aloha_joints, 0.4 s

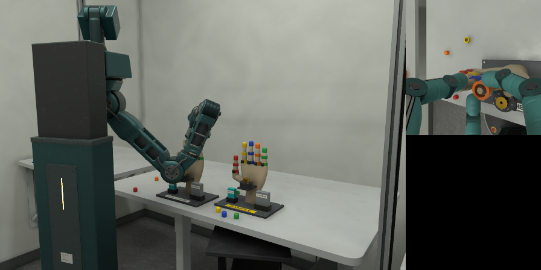R joints 73 38 119 104 -107 157, 351 -235 256, 51 38 -77, -62 -46 -64, 21, tips 0 -16 150, 18 10 152, -17 10 152. Torso joints 516. Base. Camera -947 -744 459, 93 34 -14, 34 -94 0
[1.274, 0.659, 2.074, 1.820, -1.872, 2.739, 0.15, 0.000, -0.016, 0.150, 0.018, 0.010, 0.152, -0.017, 0.010, 0.152, 0.516, 0.000, 0.000, 0.000]

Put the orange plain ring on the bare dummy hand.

[1.271, 0.632, 2.071, 1.808, -1.882, 2.710, 0.04, 0.000, -0.016, 0.150, 0.011, 0.006, 0.149, -0.011, 0.006, 0.149, 0.516, 0.000, 0.000, 0.001]
